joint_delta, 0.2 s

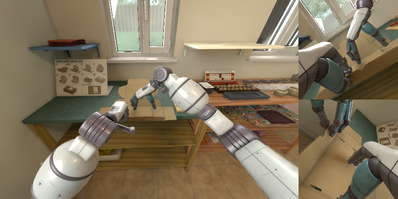R joints 97 24 -46 88 75 -84 -38, 820 0 36, 12 -4 -99, 9 100 -3, 113, tips 21 -10 153, 30 121 156, 6 126 155. L joints 62 27 -29 136 2 -87 38, 705 107 53, 47 -3 -88, -88 4 -47, 0, tips 22 -46 153, 32 -63 154, 7 -64 155. Torso joints 275. Base. Head -3 33. Camera 269 -5 445, 84 -5 -54, -5 -100 0

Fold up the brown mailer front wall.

R496503500504497503504501t500501500i500505498m500500499 L503491494498481487506500t503469487i497519491m500511494 B500500500 E500501
